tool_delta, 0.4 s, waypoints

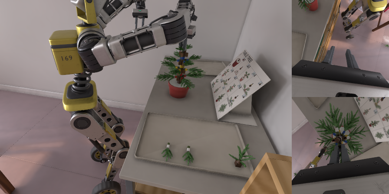R 203 288 902, 12 97 19, 84 0 -55, 8. L -46 267 1332, -6 87 -50, -99 -1 12, 36. Base. Camera 1376, 1 56 83, 100 -1 0

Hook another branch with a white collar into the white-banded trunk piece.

R497500511500500500492 L500500500 B500500500
